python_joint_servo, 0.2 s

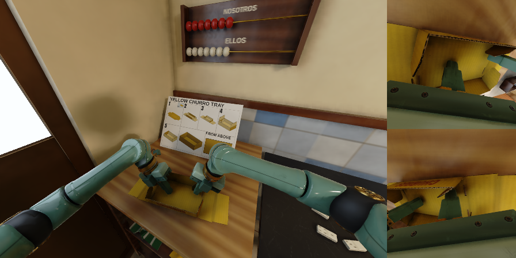R joints 85 19 -79 92 100 -86 -75, 537 25 782, 6 38 -92, -16 -91 -38, 0. L joints 61 35 -45 96 115 -110 -110, 532 137 776, -8 -48 -87, -16 -86 49, 0. Torso joints 188. Base. Camera 226 9 1244, 86 8 -51, 10 -100 0
right.servo_j([1.485, 0.333, -1.383, 1.613, 1.738, -1.495, -1.307])
right.gripper.move(0.000)
left.servo_j([1.072, 0.611, -0.782, 1.674, 2.013, -1.914, -1.926])
left.gripper.move(0.000)
torso.move(0.188)
base.move(0.000, 0.000, 0.000)

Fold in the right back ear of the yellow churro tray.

right.servo_j([1.483, 0.326, -1.381, 1.601, 1.731, -1.490, -1.314])
left.servo_j([1.068, 0.609, -0.783, 1.669, 2.005, -1.912, -1.929])
